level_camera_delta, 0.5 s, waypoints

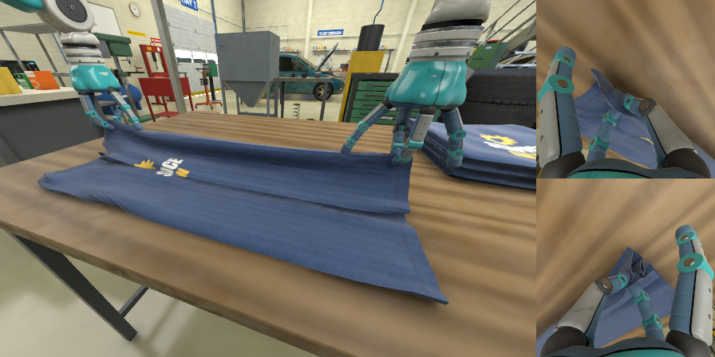R 206 118 264, 0 100 1, -31 1 -95, 1, tips 0 -2 124, 75 0 122, 0 13 124, -76 0 122. L -385 119 456, 1 100 0, 31 0 95, 0, tips 0 1 124, 75 0 122, 0 -12 123, -76 0 122. Base. Head 26 32. Camera 197, 0 52 85, 100 0 0

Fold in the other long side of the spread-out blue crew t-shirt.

R504504513500500500499t500526479i500500500m500464472r500500500 L504505512500500500499t500475480m500535473r500500500 E500500
